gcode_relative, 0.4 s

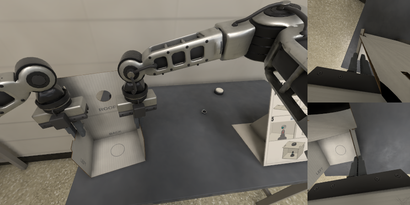R 407 -58 132, 0 0 -100, 2 -100 0, 1. L 426 135 132, 0 -5 -100, 1 -100 5, 10. Base. Head -17 40. Camera 121 -24 466, 73 -22 -64, -29 -96 0

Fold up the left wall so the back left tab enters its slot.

T1 G91 G1 X0.0 Y0.0 Z0.0 A0.0 B0.0 C0.0 S0.0
T2 G91 G1 X0.1 Y-7.9 Z-0.1 A3.4 B-0.2 C0.0 S10.3
